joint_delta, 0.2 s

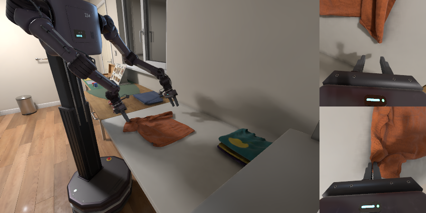R joints 46 -8 -126 73 -35 -62 100, 278 103 822, 48 7 -88, 78 -49 39, 3. L joints 8 40 -19 70 -32 -34 -66, 530 402 866, 43 5 -90, -80 49 -35, 44. Torso joints 939. Base. Camera 863 -623 1305, -38 84 -39, 91 41 -1

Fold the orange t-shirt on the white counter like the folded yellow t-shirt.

R500499500499500500500501 L489520522550433454542500
